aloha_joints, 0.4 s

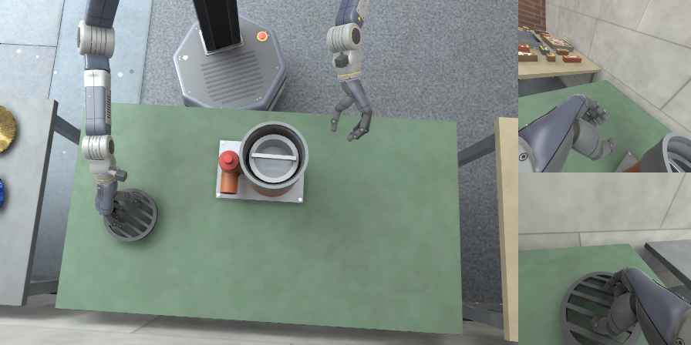R joints 53 41 -51 53 31 -35 46, 645 -442 43, 41 34 -85, 65 -76 0, 37, tips 14 11 125, 15 83 125, 7 44 63, -10 41 57, -22 41 52. L joints 62 55 -90 97 13 -43 116, 624 202 220, 57 -59 -57, -72 -69 0, 34, tips 15 -22 124, 21 -71 125, 4 -71 126, -13 -72 122, -28 -74 109. Torso joints 588. Base. Camera 874 -92 1308, -19 4 -98, 28 96 -1
[1.082, 0.952, -1.576, 1.701, 0.224, -0.745, 2.019, 0.35, 0.015, -0.022, 0.124, 0.021, -0.071, 0.125, 0.004, -0.071, 0.126, -0.013, -0.072, 0.122, -0.028, -0.074, 0.109, 0.921, 0.717, -0.887, 0.916, 0.539, -0.605, 0.809, 0.39, 0.014, 0.011, 0.125, 0.015, 0.083, 0.125, 0.007, 0.044, 0.063, -0.010, 0.041, 0.057, -0.022, 0.041, 0.052, 0.588, 0.000, 0.000, 0.000]

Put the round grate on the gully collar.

[1.085, 0.951, -1.578, 1.702, 0.223, -0.744, 2.018, 0.35, 0.015, -0.023, 0.124, 0.021, -0.071, 0.125, 0.004, -0.072, 0.125, -0.013, -0.073, 0.122, -0.028, -0.074, 0.109, 0.926, 0.718, -0.886, 0.930, 0.537, -0.615, 0.811, 0.23, 0.018, 0.041, 0.119, 0.018, 0.053, 0.119, 0.007, 0.044, 0.063, -0.010, 0.042, 0.057, -0.021, 0.041, 0.052, 0.588, 0.000, 0.000, 0.000]
